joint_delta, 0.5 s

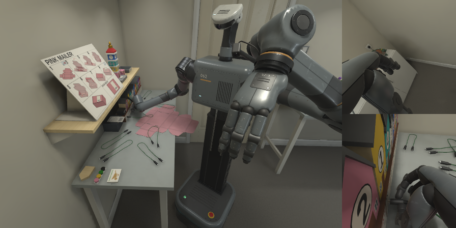R joints -38 27 29 89 -4 -72 147, 66 -751 24, 22 -48 -85, -94 -35 -5, 0, tips 12 35 107, 25 56 110, 6 45 64, -14 43 57. L joints 63 72 -22 117 74 -101 50, 556 240 523, 0 0 -100, -100 0 0, 96, tips 17 13 122, 29 -106 123, 6 -107 125, -18 -107 121. Torso joints 735. Base. Camera 872 299 743, -68 -53 -51, -61 79 0

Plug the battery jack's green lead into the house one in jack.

R500500500498501503499508t503495501i501505499m500500507r500499505 L502498498498498500500500 B500500499
